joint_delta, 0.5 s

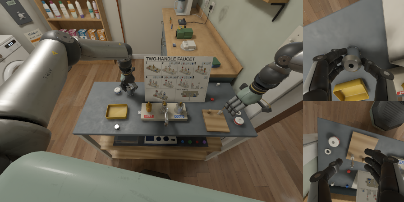R joints 110 52 -120 95 -74 11 13, 544 -356 160, 0 0 -100, -49 87 0, 56, tips 0 -38 145, 23 36 147, 0 36 147, -23 35 147. L joints 96 22 -132 60 -56 22 -150, 664 274 51, 2 2 -100, -24 -97 -2, 41, tips 0 26 143, 23 -24 145, 0 -33 147, -23 -25 146. Torso joints 760. Base. Head 11 53. Camera 129 13 678, 59 12 -80, 19 -98 0

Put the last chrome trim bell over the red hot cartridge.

R500501500501500500500500t500499500i500500500m500500500r500500500 L516511506529491492508485t500488497i500504500m500518497r500506499 B500500500
